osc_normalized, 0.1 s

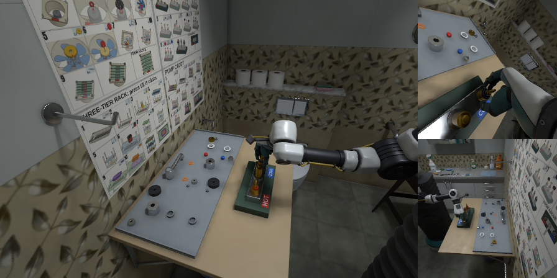R 445 -440 84, 1 0 -100, 21 -98 0, 34, tips 13 22 124, 24 71 125, 6 72 125, -10 40 63, -22 40 56. Base. Camera 582 246 638, 9 -83 -55, -100 -9 -3

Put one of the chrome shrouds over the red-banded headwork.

[0.000, -0.001, 0.050, 0.000, 0.000, 0.111, 0.32, 0.000, 0.000, 0.000, 0.000, 0.000, 0.000, 0.000, 0.000, 0.000, 0.000, 0.000, 0.000, -0.002, -0.002, 0.008, 0.000, 0.000, 0.000]
